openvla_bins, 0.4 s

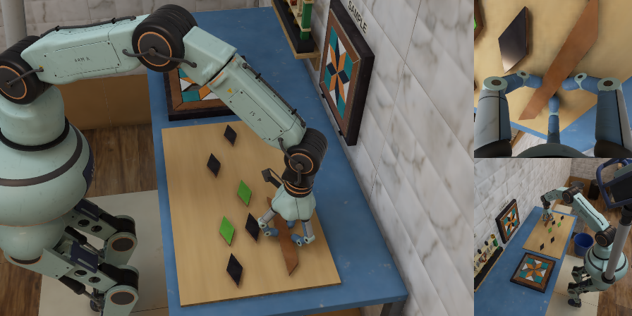R 112 172 1261, -10 73 67, 98 -5 19, 33, tips 0 -27 133, 19 13 132, -19 13 132. Base. Camera 1003, 1 -73 -69

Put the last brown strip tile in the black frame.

127 112 123 128 120 121 30 128 127 128 129 130 128 128 129 128 128 128 128
